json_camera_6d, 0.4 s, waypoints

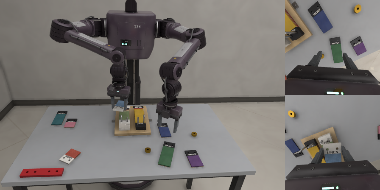R -125 64 1086, -3 88 47, -98 -12 15, 57. L 119 154 967, -3 88 47, 85 27 -44, 70. Base. Camera 1553, 3 -88 -47
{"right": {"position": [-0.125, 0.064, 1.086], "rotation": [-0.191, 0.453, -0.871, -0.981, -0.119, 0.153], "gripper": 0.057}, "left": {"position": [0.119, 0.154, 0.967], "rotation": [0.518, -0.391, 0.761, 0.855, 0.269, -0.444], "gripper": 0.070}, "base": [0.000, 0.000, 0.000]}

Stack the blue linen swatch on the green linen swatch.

{"right": {"position": [-0.097, 0.081, 1.074], "rotation": [0.075, 0.464, -0.883, -0.997, 0.013, -0.079], "gripper": 0.047}, "left": {"position": [0.132, 0.204, 0.976], "rotation": [0.279, -0.440, 0.854, 0.960, 0.155, -0.234], "gripper": 0.070}, "base": [0.001, 0.000, 0.000]}
